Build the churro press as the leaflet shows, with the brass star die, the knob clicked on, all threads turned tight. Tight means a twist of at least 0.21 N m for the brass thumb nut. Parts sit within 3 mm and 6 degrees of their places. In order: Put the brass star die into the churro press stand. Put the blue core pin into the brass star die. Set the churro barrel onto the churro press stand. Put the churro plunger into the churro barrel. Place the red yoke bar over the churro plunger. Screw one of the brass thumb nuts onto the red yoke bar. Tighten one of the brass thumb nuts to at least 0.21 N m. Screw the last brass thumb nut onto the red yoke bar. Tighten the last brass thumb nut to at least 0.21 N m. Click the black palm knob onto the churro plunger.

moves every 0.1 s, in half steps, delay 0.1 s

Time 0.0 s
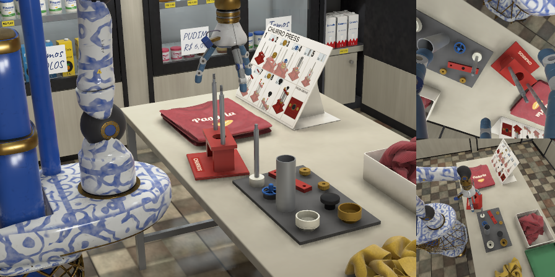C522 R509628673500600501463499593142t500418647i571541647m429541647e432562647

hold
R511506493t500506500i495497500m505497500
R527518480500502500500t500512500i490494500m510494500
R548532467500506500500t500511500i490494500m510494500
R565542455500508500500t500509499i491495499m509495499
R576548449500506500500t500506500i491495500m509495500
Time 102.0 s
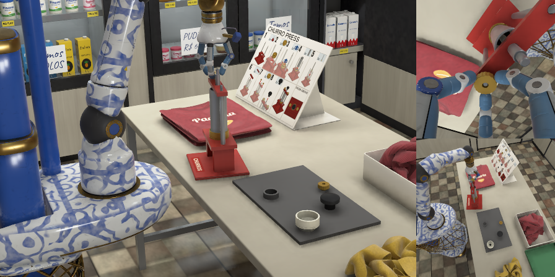C522 R499641733500600501405500468028t500478646i519511647m481511647e452568668

R500502500500546500500t500503498i494497497m506497497
R500502500500584500500t500509496i488493493m512493493
R500500500500602500500t500514494i483491490m517489490
R500500500500606500500i483492491m516489491
R500500500500608500500m515489492
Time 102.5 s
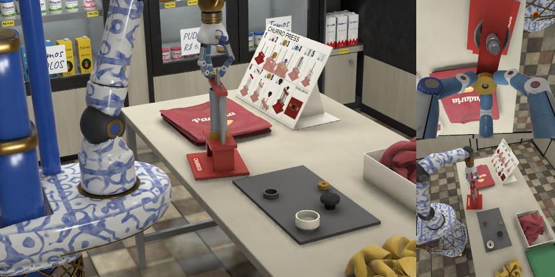C522 R499641733500600501408500539025t500479645i518509646m483511646e451568669

R500498500500608500500
R500498500499606502500
R500500500500608500500
R501500498500608500500
R501498498502606501500
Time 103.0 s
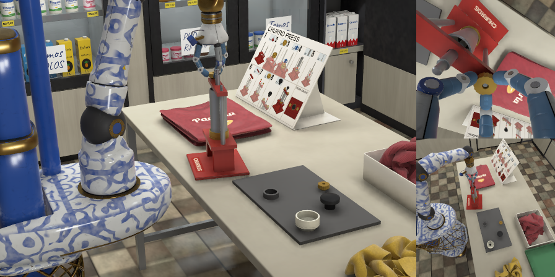C522 R499641733500600500485500599025t500479645i518510646m482511646e449568670

R500498500502606501500
R500498500500608500500i483493492m515488492
R501500498500606500500
R501500498500606500500
R498498499500608500500
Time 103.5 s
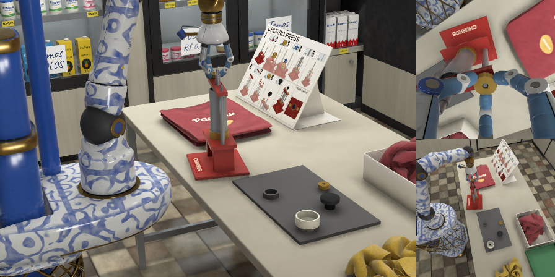C522 R499641733500600501575500566025t500479645i518510646m482511646e448568671

R498498499500608500500
R500498497500606500500
R501498498500606500500
R498498499500608500500
R498498499500608500500
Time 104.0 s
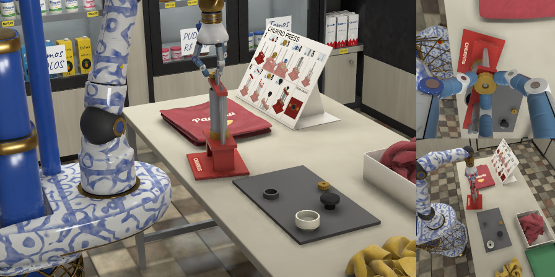C522 R499641733500600500596500470025t500479645i518510646m482511646e447568672

R498498499501606498500
R498498499501606498500
R498498499500606500500
R498498499500606500500
R498498499501606498500
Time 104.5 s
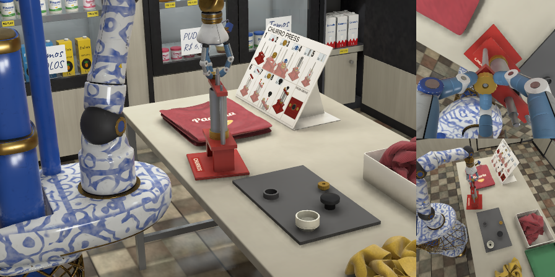C522 R499641733500600500526500403025t500479645i518510646m482510646e445568673

R498498499501606498500e488502508
R500498500500606500500
R500498500500600500500
R500498500500564500500
Rm515488491
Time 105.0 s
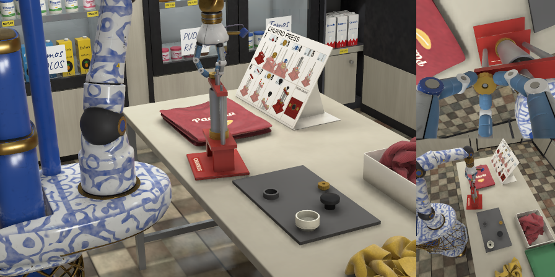C522 R499641733500600500443500418025t500479646i517510646m482510646e443569675

hold
hold
R500496500t500506498i492496496m508494496
R500494500t500501500i500499500m501500500
R498488499t500499500i501500500m499501500
R498484499500494500500t500499500i501501500m499501500
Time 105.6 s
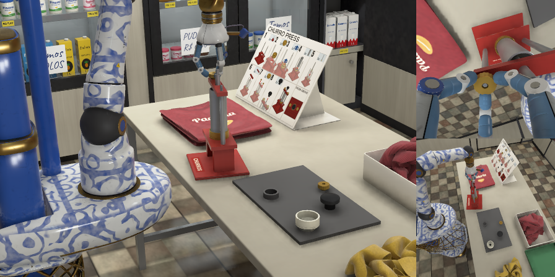C522 R499641733500600500442500418028t500478646i519511646m481511647e443569675

R500488500500456500500t500498499i501501499m499501499
R500496500500414500500t500497500i503502500m497502500
R500500500500396500500i504502500m497502500
R500500500500394500500t500498501
R501500498500394500500m498501500
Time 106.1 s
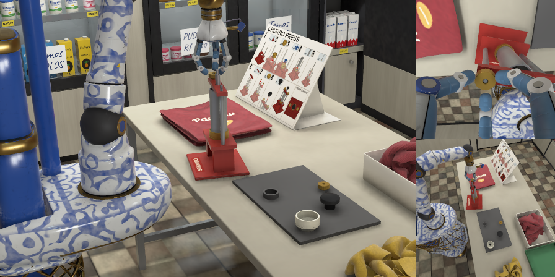C522 R499639733500600501502501400034t500475646i522512646m478513646e444568674

R501500498500394500500t500499500
R500500500500394500500t500499500
R500500500500394500500
R498500499500394500500
R498500499500392500500
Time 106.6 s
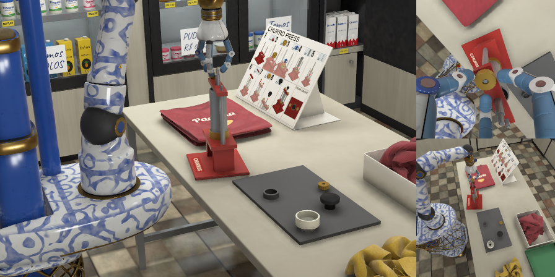C522 R499639733500600501585500448037t500473646i523513646m477514646e446568672

R500500500500392500500
R502500501499394502500
R500498500499394502500
R500500500500394500500
R501500498500394500500
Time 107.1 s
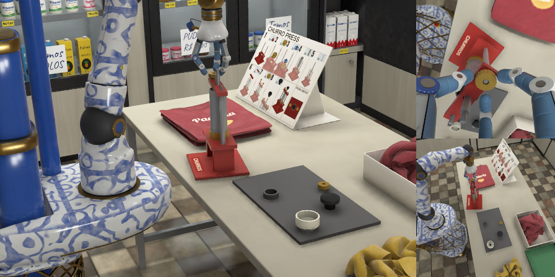C522 R499639733500600501589500545037t500473646i523513646m477513646e448568671

R501500498500394500500
R500500500500392500500
R499498502500392500500
R500498500500394500500e500498500
R501500498500394500500
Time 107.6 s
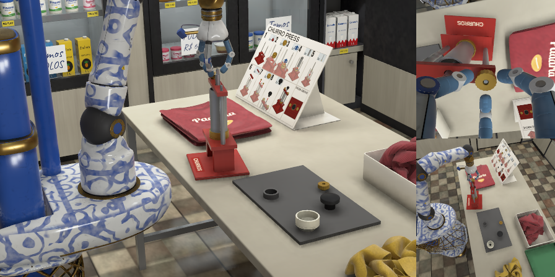C522 R499639733500600501510499600037t500473646i523513646m477513646e449568670

R498500499500394500500
R500500500500394500500
R500498500500392500500
R500500500500394500500
R500500500501394498500
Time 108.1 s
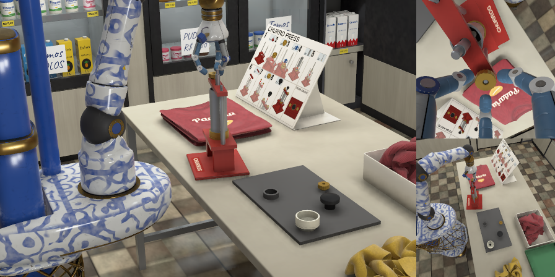C522 R499639733499600500421499561037t500473646i523513646m477513646e450568669

R500500500501392498500
R500498500500392500500
R500500500500400500500
R500500500500440500500
R498500499500478500500
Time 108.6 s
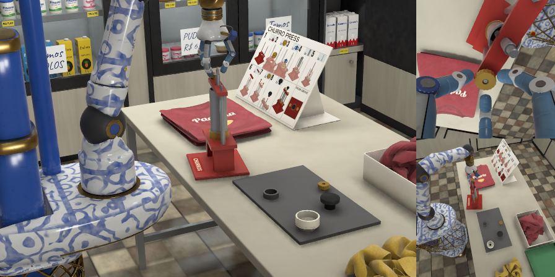C522 R499639733500600501404500472037t500473646i523513646m477513646e452568668

R500500500
hold
Rt500502500i499499500m502499500
R500506500t500505500i497498500m504498500
R501512498
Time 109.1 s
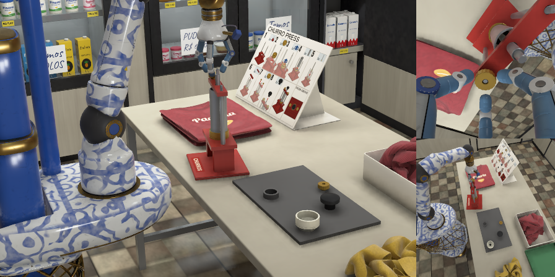C522 R499639733500600501405500468034t500475646i522512646m478513646e452568668

R501512498t500505500i496498500m504498500
R500508500t500499500i496498500m504498500
Rt500499500m499500500
R500502500500508500500t500503499i498499499m503498499
R500502500500542500500t500509497i491496496m509495496
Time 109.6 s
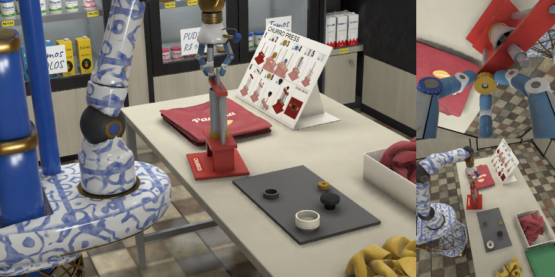C522 R499641733500600500405500470029t500477647i519510646m480512647e452568668

R500502500500580500500t500512496i488494494m513492494
R500500500500596500500t500511496i487493494m513491494
R500500500500600500500t500512495i486492493m514491493
R500500500500602500500t500513494i484491492m516490491
R500500500500600500500i483491491m517489491
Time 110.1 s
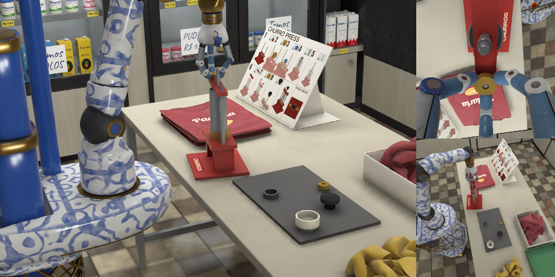C522 R499641733500600501415499552026t500479646i518510646m482512646e451568669

R500500500500600500500t500513494m516489491
R500500500500600500500
R500500500500600500500
R500500500500600500500
R500500500500600500500
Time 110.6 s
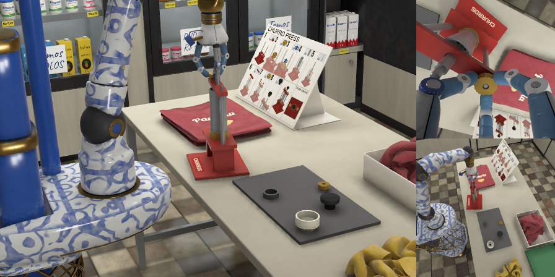C522 R499641733500600501493499600025t500479646i518510646m482511646e449568670

R500500500502600501500
R501500498502600501500
R501500498500600500500
R500500500500600500500
R500500500500594500500i483492491
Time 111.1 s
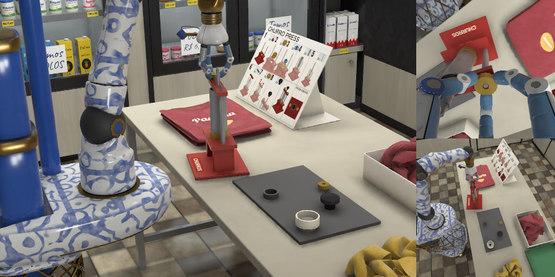C522 R499641733500600501577499564025t500479646i518510646m482511646e448568671

R501500498500558500500
R501500498500520500500
Rt500511495i485494493m513491493
Rt500513494i483493492m515489492
R501500498500504500500t500516492i479491489m519487488
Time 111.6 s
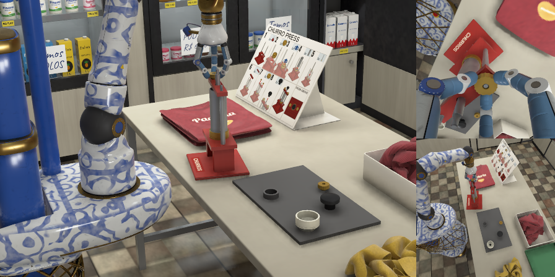C522 R499642733500600501591500542025t500479646i518510646m482511646e448568671

R501500498500530500500t500524487i470485480m529482480e492502506
R501500498500558500500t500526486i468484478m530481478
R500498500500572500500
R501498498500574500500t500523488i470486481m527482481
R501498498500574500500t500524486i469486479m528481479
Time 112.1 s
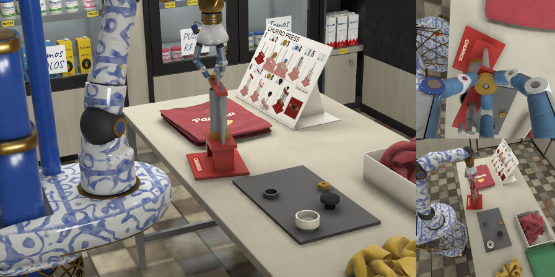C522 R499642733500600501600500493024t500480646i519509645m484512645e446568672

R501498498500570500500t500522488i471488482m524482483
R500498500500556500500t500525486i467487479m526480480
R501498498500542500500t500526485i465489477m526477478
R501498498501530498500m525474478
R500498497501520498500i464493478m524473478
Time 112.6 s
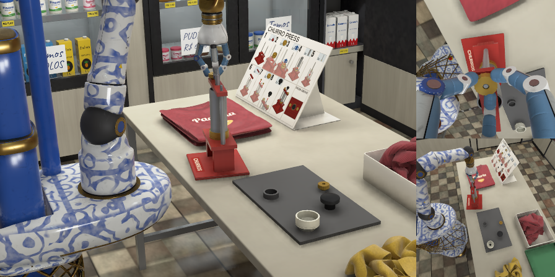C522 R499642733500600501586501449024t500480646i520504645m487516645e446568673

R500498497500512500500i464495478m523471478
hold
Rt501525486i463496478m523470478
hold
Rt501520490i470494483m521476483
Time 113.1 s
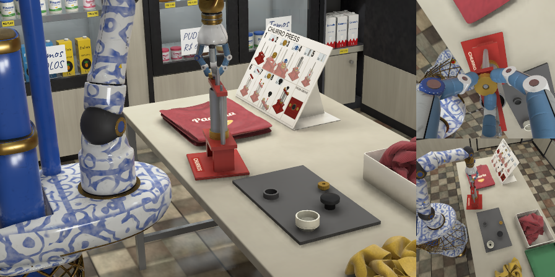C522 R499642733500600501583501445024t500480646i519505645m486516645e446568673

Rt500507497i490498496m507492496
Rt500499500i501500500m500501500
Rt500499500i501501500m499501500
Rt500499500i500502500m498501500
Rt500499500i500502500m497500500
Rt500498500i501502500m497501500
Rt500498499i501502499
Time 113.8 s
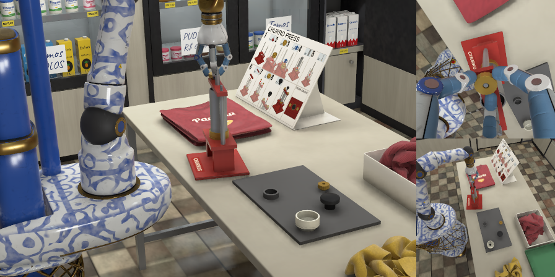C522 R499641733500600501583501444031t500477646i523505646m484517645e445568673

hold
Ri500501500
Rm499500500
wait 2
Rt500502501i495504501m499493501
hold
Rt500502501i495502501m500494501
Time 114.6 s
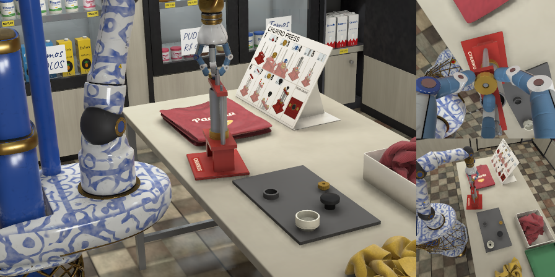C522 R499641733500600501583501444031t500477646i521510646m481513646e445568673

Rt500504500i496499500m503496500
Rt500504500i500501500m504497500
R500500500t500501500i498500500m501499500
Rt500510496i485492493m513492493
Rt500518491i475486486m522487486
Rt500519490i475486484m524486484
Ri476486485m523487485
Rm523487486
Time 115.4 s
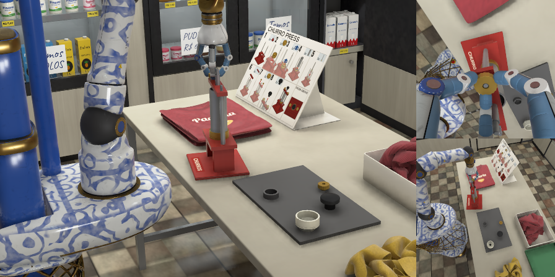C522 R499642733500600501583501444024t500480646i518510646m483510646e446568673

R500498500
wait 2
R500498500500518500500
R500498500500534500500
R500498500500538500500
R500498500500536500500t500520490i472487483m524483484
R502498501500528500500t500523488i468487480m525480481
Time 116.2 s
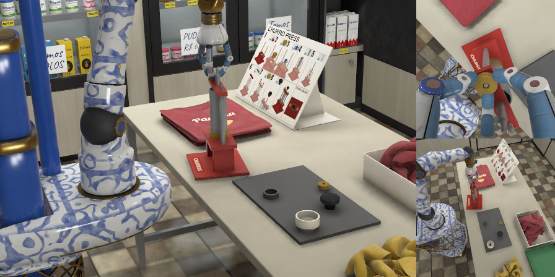C522 R499642733499600501566501425025t500480646i521506646m486513646e445568673

R502498501500520500500t500525486i464487476m526477478
R502498501500512500500i463488476m525476478
Ri463489476m525475478
Ri463490476m524474478
R500498500498502499500
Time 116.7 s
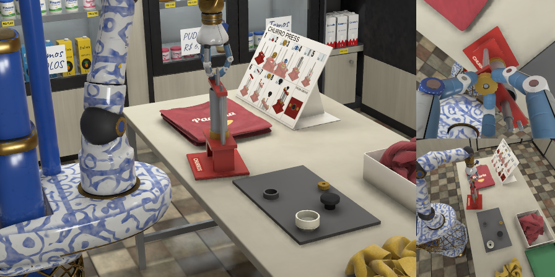C522 R499642733499600501559501419024t500480646i520505646m486515645e445568674

Ri464491477m524472478
hold
Rt500519490i471490483m522479483
Rt500507497i489498496m507492496
Rt500499500i501500500m500501500
Rt500499500i501501500m499501500
Rt500499500i501501500m499500500
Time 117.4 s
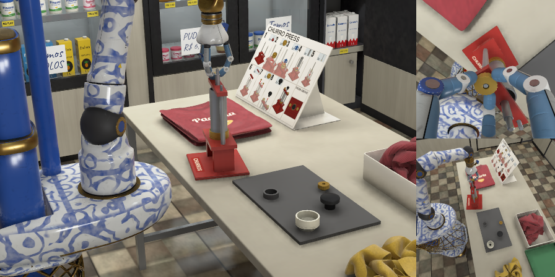C522 R499641733500600500558500419029t500477646i522506646m484517646e445568674

Rt500498500i501501500m498500500
Rt500497500i502502500m497501500
Rm497501499
Ri502503500m497500500
Rt500499500i500504500m496498500
Ri500504500m496497501
Rt500499500i499503500
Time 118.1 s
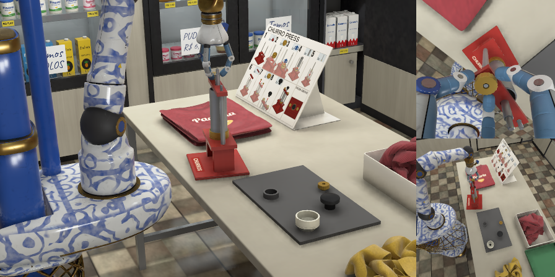C522 R499641733500600500558500419035t500474646i524510646m480516646e445568674

Ri500502500
Ri500502500m499499500
hold
R500496500t500497500i502502500m497501500
R501476498
R501454498
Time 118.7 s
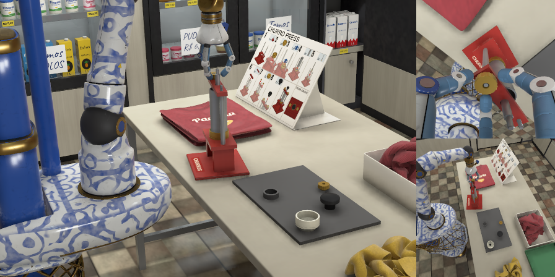C522 R499639733500600500558500419041t500471646i525514646m476514647e445568673

R504434495
R509426492
R517444486500492500500
R525470479500482500500
R532494474500472500500
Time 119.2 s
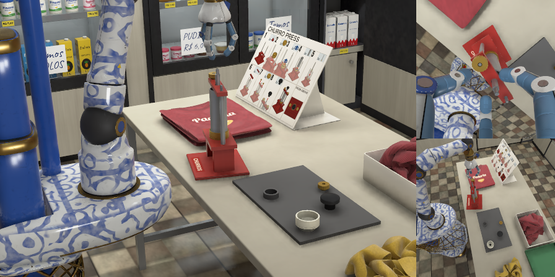C522 R503625729500600501563500423043t500471646i526514646m475515647e446568672

R535510470500464500500
R539524465499462502500
R542532462499462502500
R543536460500462500500
R544538459501464498500
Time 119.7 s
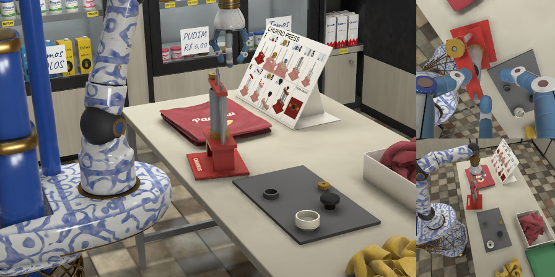C522 R513631720499600501586501449043t500471646i526515646m475515647e450568670

R546538460500464497500
R544538459498462499500
R544536459500462500500
R544538459500462500500
R546538460500464500500
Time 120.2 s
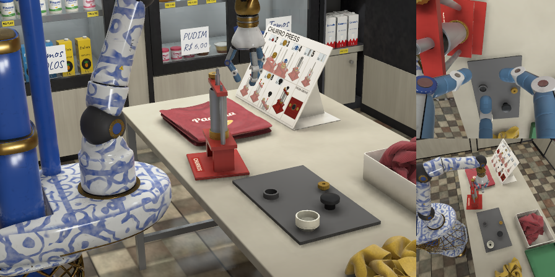C522 R526642709500600501599501483043t500471646i526515646m475515647e456570670

R544536459500464500500
R544538459501462498500
R543538460500462497500
R543538460498464499500
R546538460500464500500
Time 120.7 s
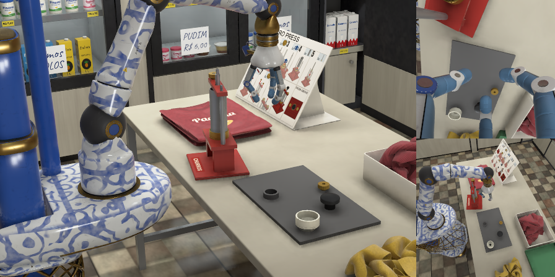C522 R538652698500600501598500518043t500471646i526515646m475515647e464573669

R544538459500462500500
R544538459500462497500
R543536460500462497500
R546536460500462500500
R546538460500464500500
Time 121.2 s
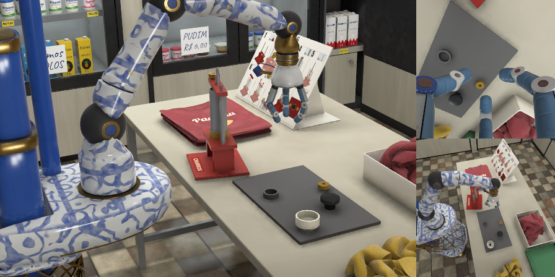C522 R550663687500600501586500552043t500471646i526515646m475515647e475579667

R544540459500464500500
R543538460500462497500
R545538462500462497500
R546542457501464498500e543532489
R548546457501464498500
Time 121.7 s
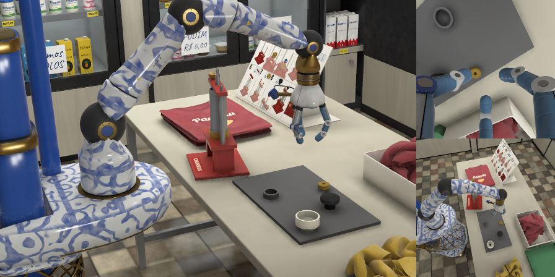C522 R563674675500600501562500578043t500471646i526515646m475515647e487587663

R542546462501464498500
R534546468498466499500
R523544478498478499500
R512538489501490498500
R505522497
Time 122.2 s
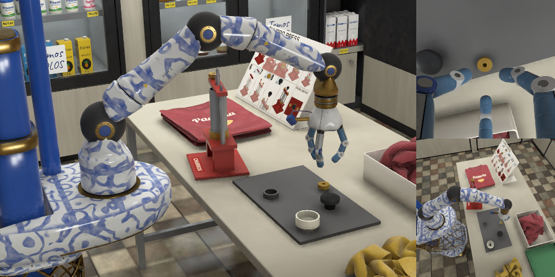C522 R571686668500600501541499591043t500471646i526515646m475515647e496595660

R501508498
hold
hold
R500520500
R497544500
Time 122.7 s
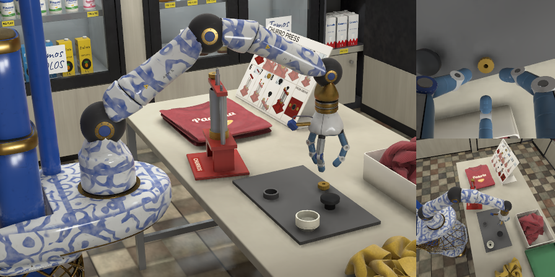C522 R571688668500600501541499591043t500471646i526515646m475515647e496596660

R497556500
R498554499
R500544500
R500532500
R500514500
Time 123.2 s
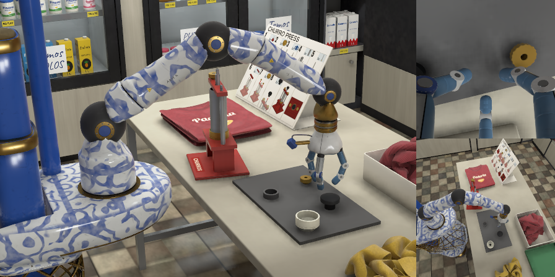C522 R571701668500600501541499591043t500471646i526515646m475515647e500601660

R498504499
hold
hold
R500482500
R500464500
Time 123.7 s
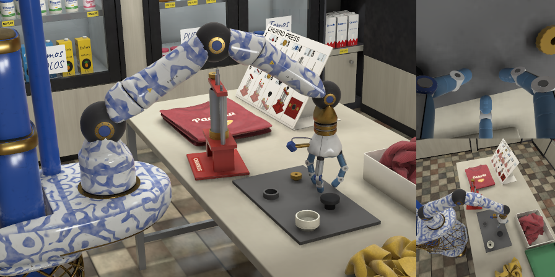C522 R571701668500600501542499591043t500471646i526515646m475515647e499601660

R500448500
R502442501
R500450500
R500464500
R500480500
